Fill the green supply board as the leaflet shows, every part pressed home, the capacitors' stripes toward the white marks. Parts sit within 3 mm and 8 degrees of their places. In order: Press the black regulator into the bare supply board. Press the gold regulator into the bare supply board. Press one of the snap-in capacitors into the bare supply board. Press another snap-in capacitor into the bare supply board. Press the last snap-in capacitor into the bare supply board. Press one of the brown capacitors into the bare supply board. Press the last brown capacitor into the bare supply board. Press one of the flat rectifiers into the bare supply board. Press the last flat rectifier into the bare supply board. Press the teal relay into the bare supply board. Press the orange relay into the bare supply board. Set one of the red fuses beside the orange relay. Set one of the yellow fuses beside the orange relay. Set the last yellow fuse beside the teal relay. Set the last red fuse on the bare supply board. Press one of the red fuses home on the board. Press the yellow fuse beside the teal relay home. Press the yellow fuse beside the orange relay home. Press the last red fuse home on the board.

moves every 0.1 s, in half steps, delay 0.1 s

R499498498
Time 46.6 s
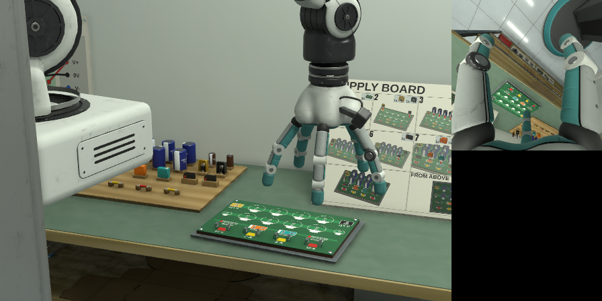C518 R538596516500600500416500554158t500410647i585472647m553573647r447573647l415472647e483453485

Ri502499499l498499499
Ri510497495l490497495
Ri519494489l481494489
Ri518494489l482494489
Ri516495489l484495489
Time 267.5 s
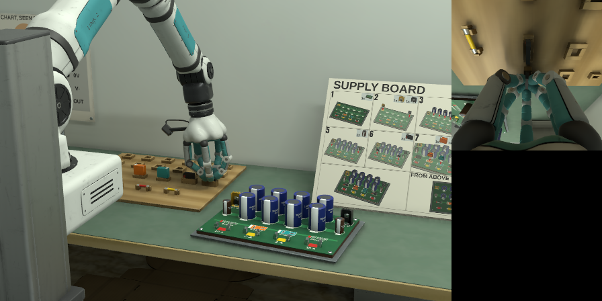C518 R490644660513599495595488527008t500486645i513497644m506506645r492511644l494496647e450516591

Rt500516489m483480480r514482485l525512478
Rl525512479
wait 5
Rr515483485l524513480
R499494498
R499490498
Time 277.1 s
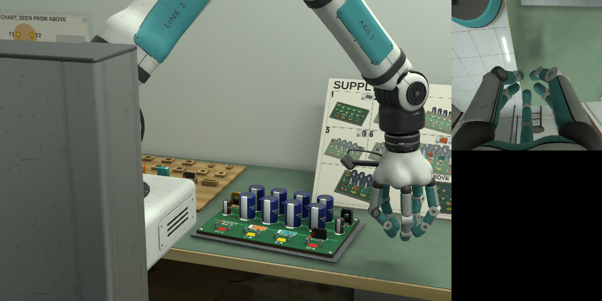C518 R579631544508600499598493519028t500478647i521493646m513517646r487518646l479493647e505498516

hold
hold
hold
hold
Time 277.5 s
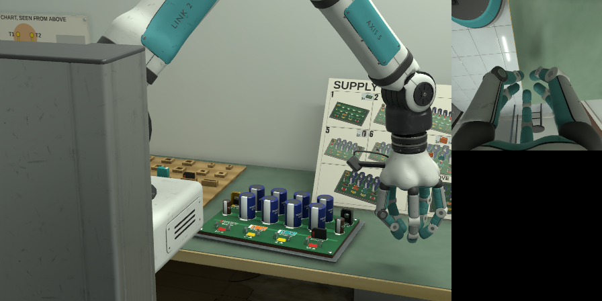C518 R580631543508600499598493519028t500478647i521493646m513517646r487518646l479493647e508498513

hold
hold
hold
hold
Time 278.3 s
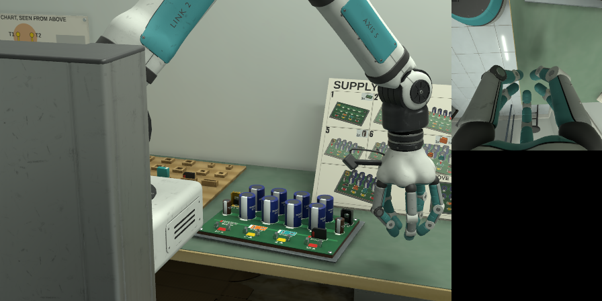C518 R578630546507600500596493527032t500476647i523493646m514519646r486519646l477492647e507498514

R426498583497436504500
R417498592497430504500
R414498596498428505500
R416498595498426505500
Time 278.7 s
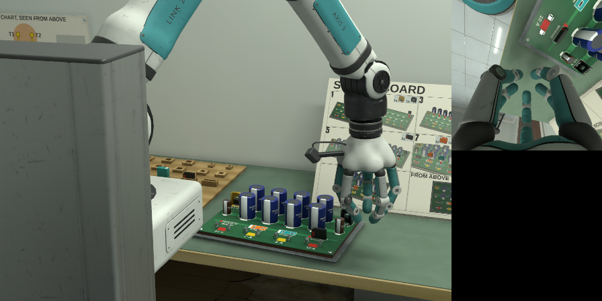C518 R562629565505600500572497569034t500475647i524492646m515520646r485520646l476492647e500496521

R416498595500426504500
R416498595501426506500
R416500595503426505500
R416500595503426505500
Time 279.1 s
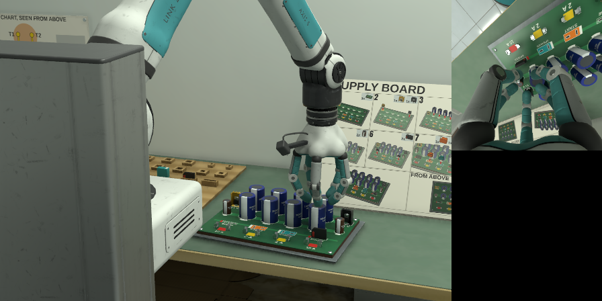C518 R543629586501600500524499597034t500475647i524492646m515520646r485520646l476492647e494497530

R416498595503428505500
R416498595505428504500
R416500595505426504500
R418498594505426504500
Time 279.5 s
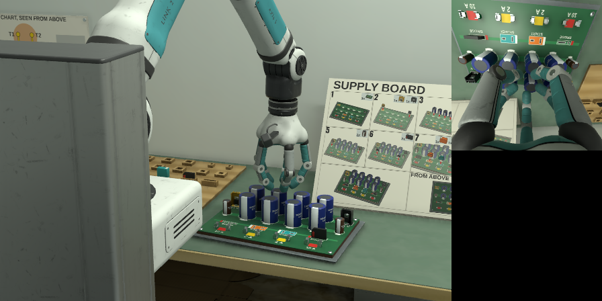C518 R525630608497600502468497595034t500475647i524492646m515520646r485520646l476492647e487500540

R418498594506426503500
R418498594508426503500
R418498594508428503500
R418498594508428503500
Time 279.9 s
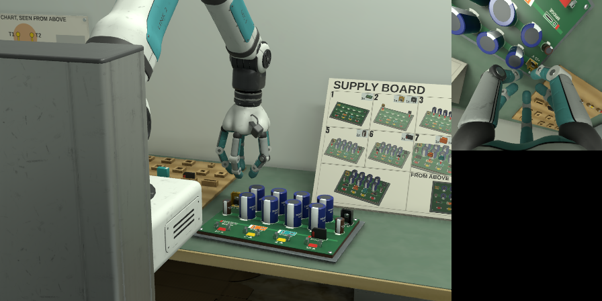C518 R506630629494600503422494563034t500475647i524492646m515520646r485520646l476492647e481505550

R416500595509426504500
R419500596509426504500
R420498593510428502500
R423500587510432502500
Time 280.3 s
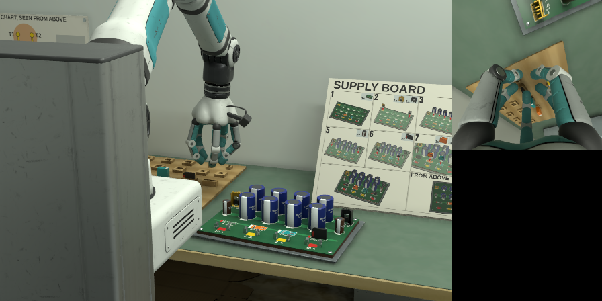C518 R488630651490599503401489511034t500475647i524492646m515520646r485520646l476492647e474515561

R439508570508446503500
R459518548508462503500
R481520524505480502500
R494516505
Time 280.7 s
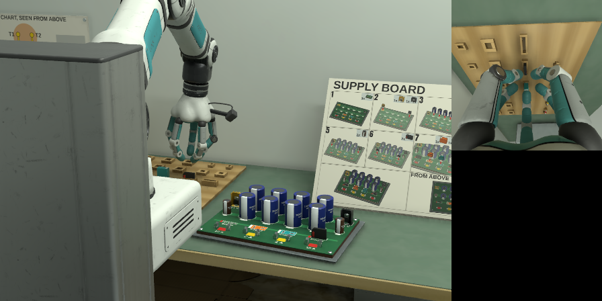C518 R476633665487599504404489474034t500475647i524492646m515520646r485520646l476492647e469528569

R501508497
hold
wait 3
R504498498
R505496497
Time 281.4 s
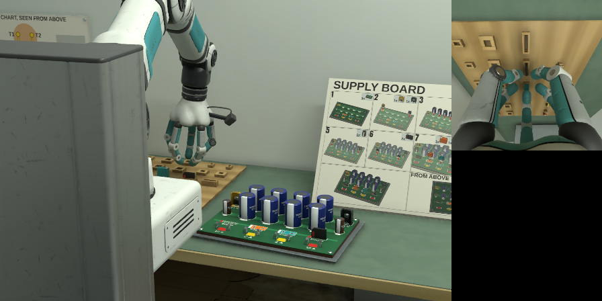C518 R475635665487599505404489474034t500475647i524492646m515520646r485520646l476492647e469530570

hold
hold
hold
R498510496500498500500
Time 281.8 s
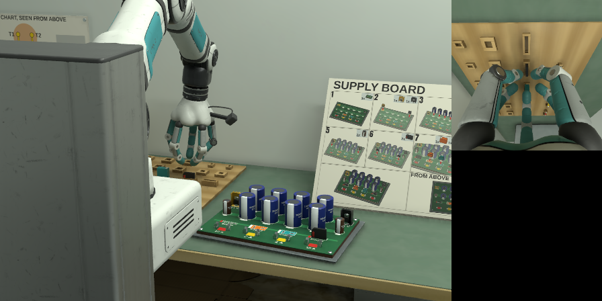C518 R476634665487599505404489474034t500475647i524492646m515520646r485520646l476492647e469530570

R496522497
R497532499
R500534500
R501528497
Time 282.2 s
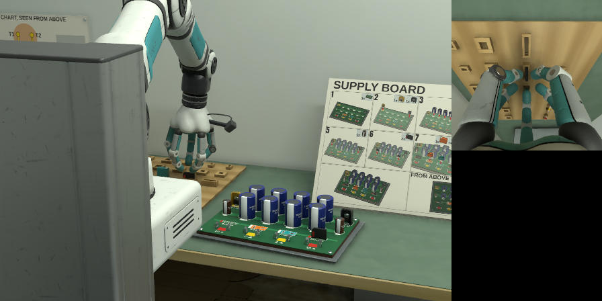C518 R475640665487599504404489473034t500475647i524492646m515520646r485520646l476492647e469532572

R501518497
R500510496
R501504497
hold
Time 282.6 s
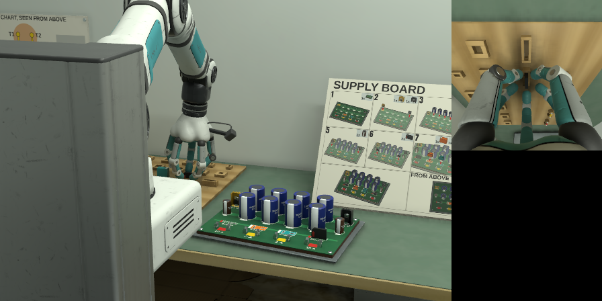C518 R475644665487599504404489473034t500475647i524492646m515520646r485520646l476492647e469535573

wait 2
Rt500504500i497501500m498498500r502498500l504501500
Rt500505500i496501500m497497500r503496500l505502500
Rt500505500i496501500m497496500l505502500
Rt500505500i495502500m497496500r503496500l505502500
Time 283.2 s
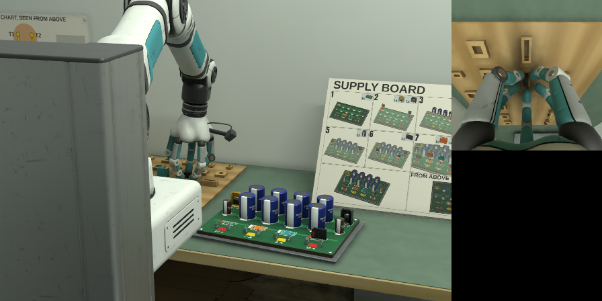C518 R475644665487599504404489473028t500479647i521493647m513518646r487518647l479493647e469535573

Rt500505500i495502500m497496500r503496500l505502500
Rt500505500i495502500m497496500r503496500l505502500
Rt500500499i499500500m497496500r503496500l506502500
Rt500499499i500499499m497496500r500499500l506502500
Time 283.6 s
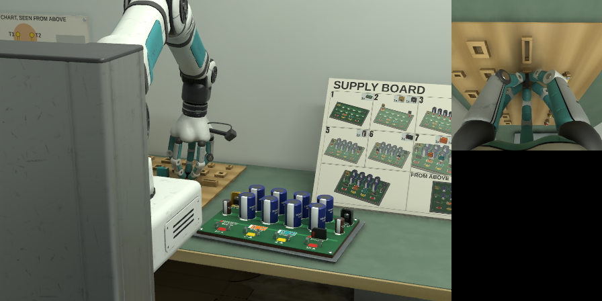C518 R475644665487599504404489473019t500483648i518495648m510514647r490515647l485495647e469535573

Rm497496500r500500499l506502499
Rm497496500l506502499
Rm497495500l507502501
Rm497495500l506502502
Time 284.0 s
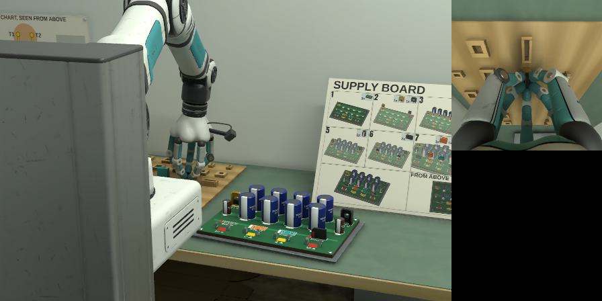C518 R475644665487599504404489473016t500482646i519495647m507510647r490514647l491497647e469535573

Ri499500500m498497499r500499500l503501498
Rt500508496i488503494m492490491r507490494l513505489
Rt500516491i478506486m486481482r513482486l523508479
Rt500520487i471508480m483477477r516478481l530511473
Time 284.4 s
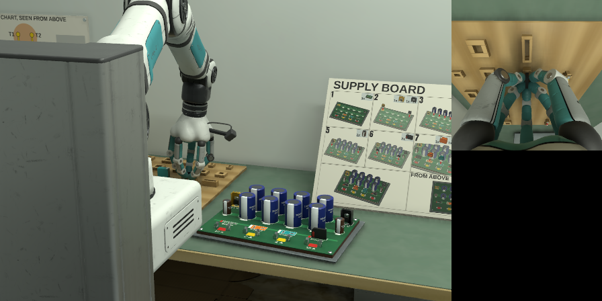C518 R475644666487599505404489473010t500484645i515497644m506506646r492511644l493496647e469535573

Rt500519488i476506483m483479479r514481484l527512476
Rt500516490m483480480r513483486l526512477
hold
Rl526513478
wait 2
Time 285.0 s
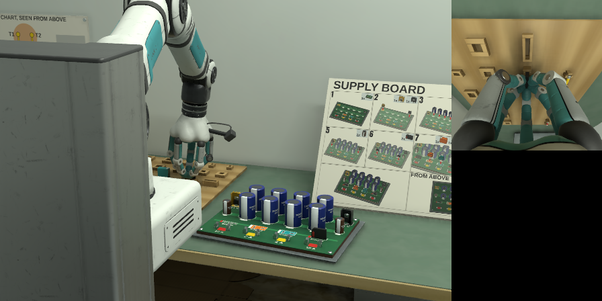C518 R475645666487599505404489473006t500487644i513498643m505506645r492509643l494496647e469535573

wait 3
R504494495
R504488495
R503482496
R503476494t500516489r513484487l525514478
R504472491
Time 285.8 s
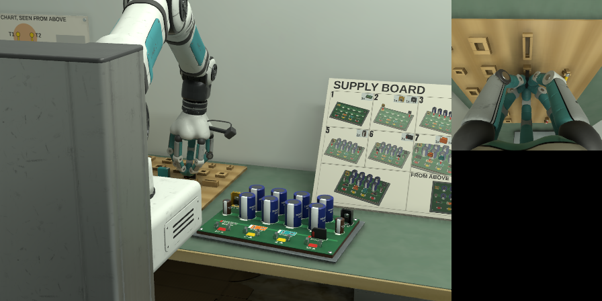C518 R475642665487599504404489473006t500487644i513498643m505506645r492509643l494496647e469534572

R510464475
R521454444502502499500
R532458414
R540476389503504501500
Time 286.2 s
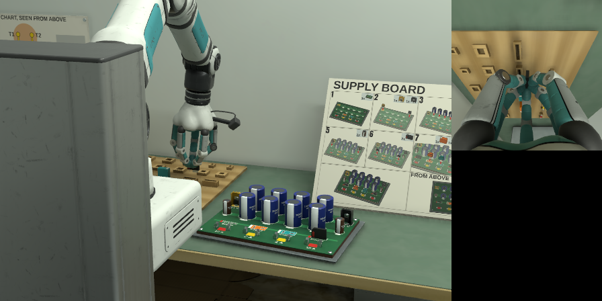C518 R478634657488599506404489474006t500487644i513498643m505506645r492509644l494496647e470524567

R547494377
R548498374500504500500
R547498372500504500500
R545498373500504500500t500516489m483481481l524515479
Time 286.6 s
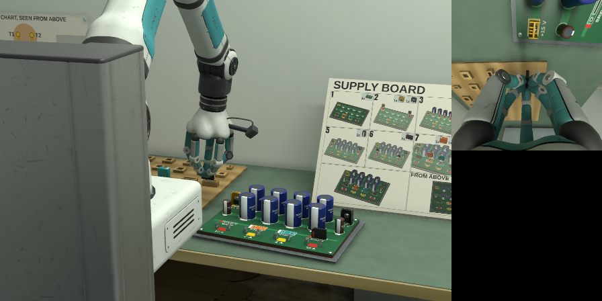C518 R488633631487599508403490476006t500487644i513498643m505506645r492509644l494496647e474506553

R545500378500504500500
R543502383500504500500
R535514403501504502500
R523530436
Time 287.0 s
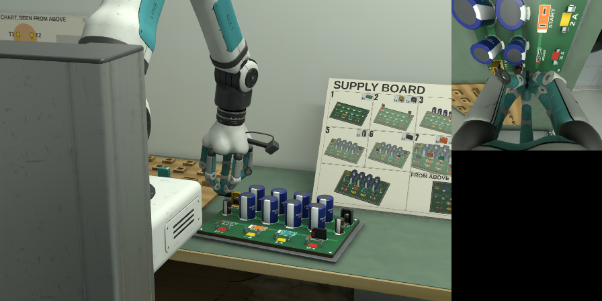C518 R498633605487599510403489479006t500487644i512498643m505506645r492510644l493497647e477496539

R512534467
R504526487499500498500
R502514495
hold
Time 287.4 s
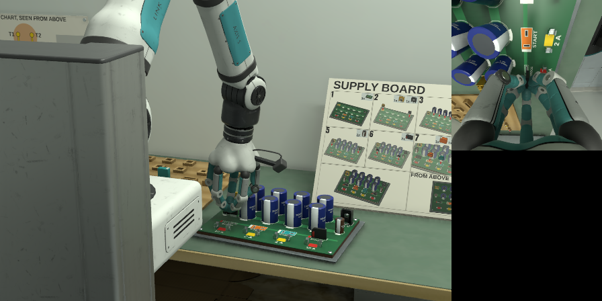C518 R500640599487599510403489480006t500487644i512498643m505506645r492510644l493497647e480496538

hold
Rt500517488i477505483r514484486l523516479
hold
hold
hold
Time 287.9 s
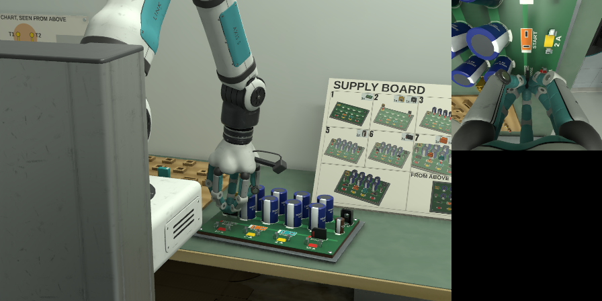C518 R500640599487599510403490480006t500488643i512498643m505506645r492510644l493497647e480496539

R499500498
hold
hold
hold
R496504500509496500500t500516489i476505482m483481482r514484487l523516480
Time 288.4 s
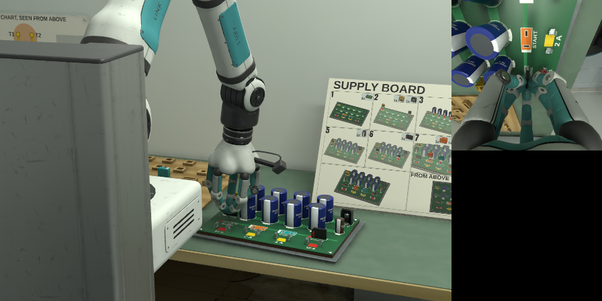C518 R500641599487599510403490480006t500488643i512498643m505506645r492510644l493497647e480496539

R494512501517492498500
R497512499514494497500
R501506497
R501504497
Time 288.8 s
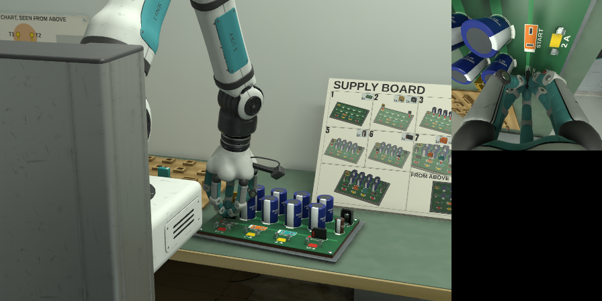C518 R499643599488598518403493475007t500488643i512499643m505507646r492510644l493497647e481496539

R501504497
R501508497
R501512497i476505481r514483486l522516480
R501516497
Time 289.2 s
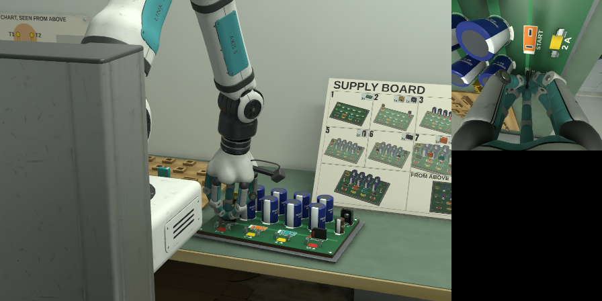C518 R499644599488598518403493475007t500488643i512499643m505507646r492510644l493497647e481497539

R499520498
R499522498
R499522498t500514491i479503486m484477479r515480483l528509477
R499522498
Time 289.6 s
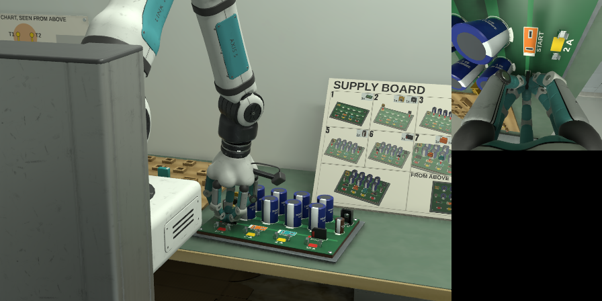C518 R499646599488598518403493475007t500488643i512500642m505507645r492511644l493497646e482498541

hold
hold
R499514498
R499506498
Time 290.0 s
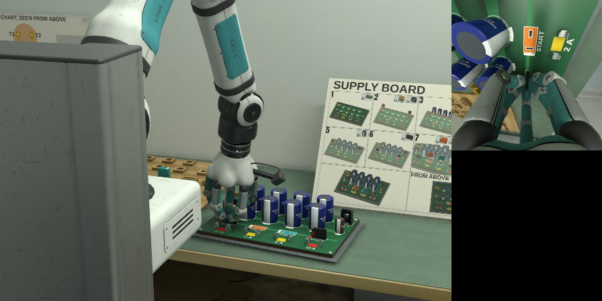C518 R499646600488598518403493475006t500488643i512499642m505506645r492510644l494496646e482498541

R501500497
R501494497
hold
R501494497
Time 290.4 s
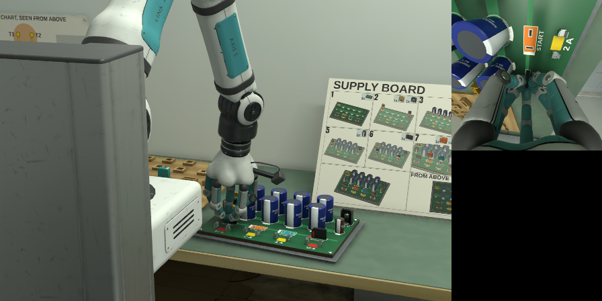C518 R499645600488598517403493475006t500487644i512499643m505506645r493509643l494496646e482498540

hold
Ri479504485r513482484l527511476
Rt500512493i484503489m487483485r510486489l521509483
R501498497t500504498i494501497m495494496r504495497l508503495
R501500497t500499500i501500500m501500500r500501500l499500500
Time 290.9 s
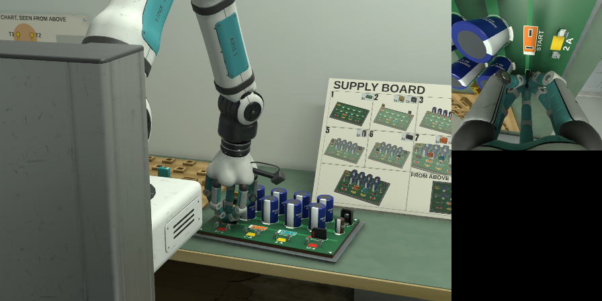C518 R499645600488598518403493475006t500487644i512499643m505506646r492509644l494496647e482498540

hold
Rt500500499m500500499r500500499
Rt500500499i500500499m500500499r500500499l500500499
Rt500498499i502499499m502502499r499502499l498499499
Rt500494501i504497501m504505500r497505501l493498499
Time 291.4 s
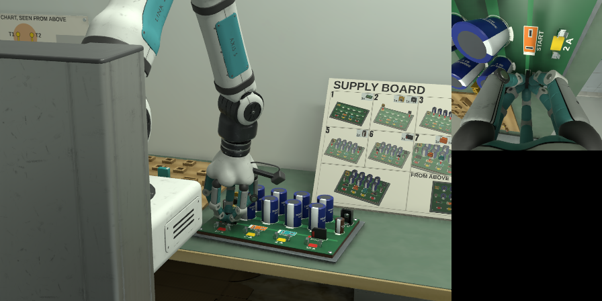C518 R499645599488598518403493475011t500485644i515498643m506509646r491511644l491495647e482498540

Rt500491502i505496502m506508500r495507502l489497499
R501492497t500490503i504497503l488497500
R501482497t500492502m504505501r498503502l492499501
R500462500t500494501i501499501m502503501r500501501
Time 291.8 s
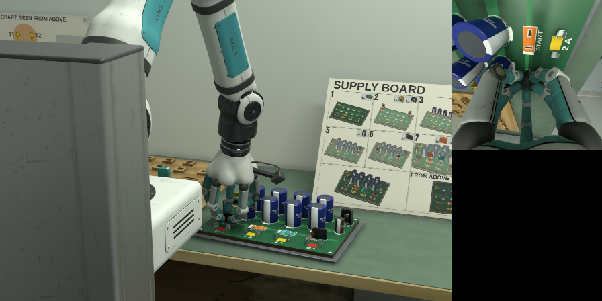C518 R499644599488598518403493476028t500475646i520495645m511515646r487517645l481493646e481497540

R500444500t500496501i501499501
R500434500t500498500
R502436499t500503500
R502454499t500506499
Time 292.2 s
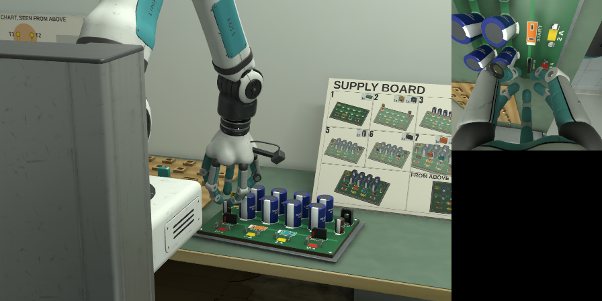C518 R499633599488598518403493476033t500471647i521494647m513517646r487518646l479493647e478492533

R501476497t500506500
R499490498t500504500
hold
Rt500501500
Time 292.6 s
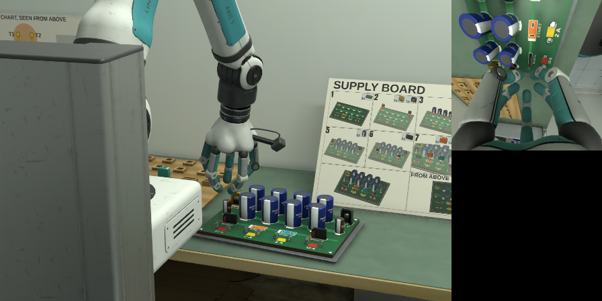C518 R499628599488598518403493476028t500477647i521494647m513517646r487518646l479493647e476489529

hold
Ri501499500
Rt500491504i513495504m506508504r494508504l487496504
Rt500468507i543486506m519526507r481526507l457486506
Rt500450504i574476493m532544504r468544504l425476493
Rt500444496i574476482m534547497r466546497l426476482
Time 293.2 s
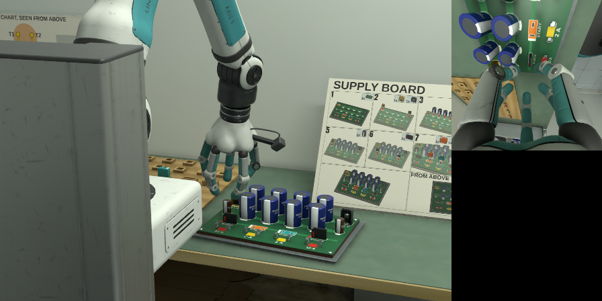C518 R499628599488598518403493475064t500459653i545485653m523531652r477532652l456485653e476489529

Rt500461493i550484481m524534493r476533493l451484481
Ri522493487
Ri512496490l488496491
Rl492497493
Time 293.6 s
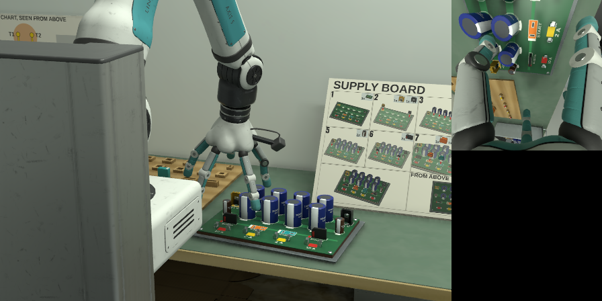C518 R499628599488598518403493475158t500411647i607465634m552572647r448572647l393465634e476489529

Ri506498495
Rt500505500m498497499r503496500
Rt500521504m491487504r511486504
Rt500543507m484478506r516478506
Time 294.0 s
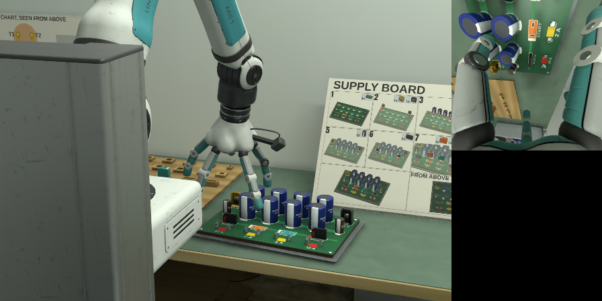C518 R499628599488598518403493475152t500417648i613463629m550569647r451568647l389464631e476489529

Rt500543504m484478504r516478504l498500498
Rt500538499m484478502r516478502
Rt500523496m484478499r516478499
Rt500515494m484478497r516478497
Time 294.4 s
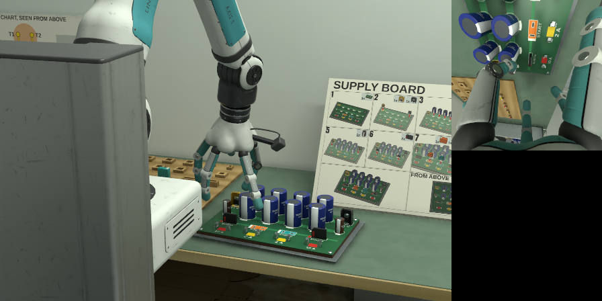C518 R499628599488598518403493475083t500463651i613463629m533546652r468544652l390464632e476489529

Rt500508496m485479495r514480495
hold
hold
R497494506500496500500t500504500m497496499r504495499
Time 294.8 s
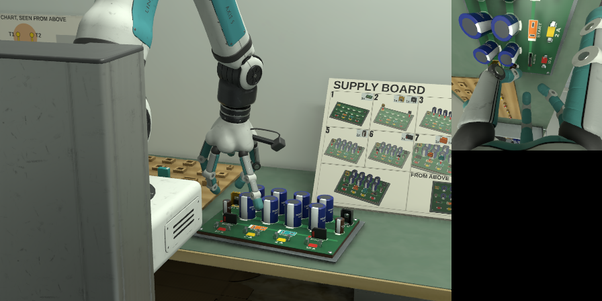C518 R499628599488598518403493475040t500473647i613463629m517523647r483523647l390464632e476489529

R489490522499492498500t500505500m496495500r504495500
R471492553498480496500t500505500
R453496583497468495500t500505500m497495500r503495500
R444498605495460496500t500506498m497495498r503495498l498499498
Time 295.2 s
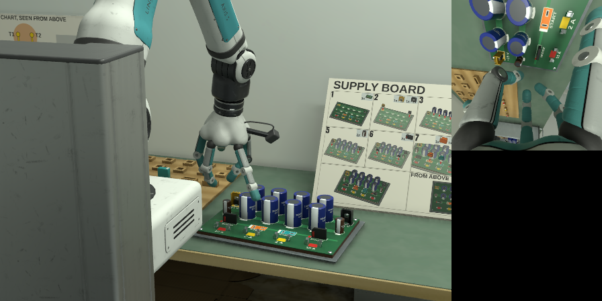C518 R494627608488598515407494465029t500479647i613463629m513519647r487518647l390464632e475491532

R438498615495454496500t500517491i497501502m491487492r510487492l500499500
R437500618497452495500t500500501i500500499m499499500r501499500l496499496
R436498616497454495500t500496503i501500499l497499497
R437498614496456497500t500491505
